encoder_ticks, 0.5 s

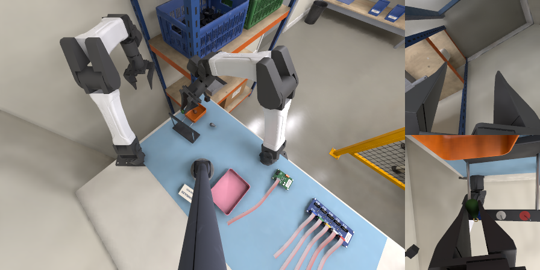R joints 45 27 90 55 28 -89, 262 84 95, -57 68 -46, -71 -69 -14, 18. L joints 1 30 72 83 90 2, 397 295 101, -9 1 -100, -2 100 1, 75. Camera -100 0 620, 41 0 -91, 0 -100 0
2558,2350,3069,2670,2364,1038,18,2056,2387,2868,2996,3075,2071,75

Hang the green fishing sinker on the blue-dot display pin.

2566,2345,3073,2656,2362,1049,13,2056,2387,2868,2996,3075,2071,75
